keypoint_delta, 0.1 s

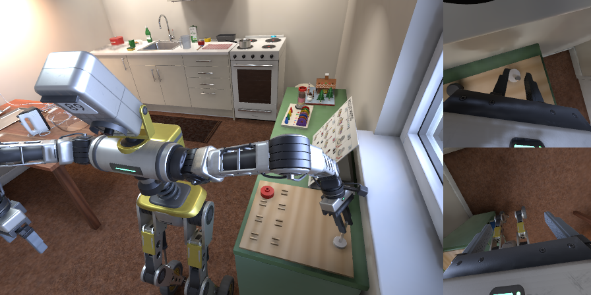R -575 525 367, 0 100 0, -95 0 32, 110. L 338 714 490, 31 88 -35, -75 0 -66, 32. Base. Camera 831, -6 59 81, 100 10 0

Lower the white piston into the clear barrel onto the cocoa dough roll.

L500500500504499504495499496 B500500500
